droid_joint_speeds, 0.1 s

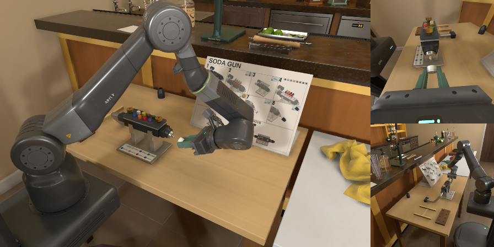R joints 43 59 75 42 97 -149, 421 -205 855, 1 89 -45, 100 -1 2, 23. Torso joints 429. Base. Camera -220 -609 1416, 72 44 -54, 51 -86 -2

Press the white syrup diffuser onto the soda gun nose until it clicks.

[-0.07, -0.03, 0.04, 0.04, 0.04, 0.00, 1.00, -0.001, 0.000, 0.000, 0.00]
